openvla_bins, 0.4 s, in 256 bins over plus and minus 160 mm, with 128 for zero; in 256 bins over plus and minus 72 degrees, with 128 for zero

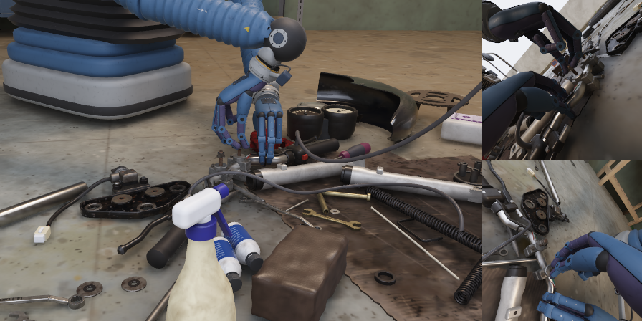R -2 -39 1061, 5 92 38, -100 1 9, 6, tips 12 29 144, 23 47 141, 7 54 142, -9 36 58. L 54 -4 1132, 1 100 -8, -10 8 99, 18, tips 14 -27 146, 23 -61 143, 7 -59 142, -9 -36 58. Camera 442, 3 -93 -37

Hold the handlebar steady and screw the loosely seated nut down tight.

128 128 128 129 117 123 16 128 117 129 128 130 129 129 139 134 128 128 128 128 128 128 128 128 128 8 128 127 128 128 128 128 128 128 128 128 128 128
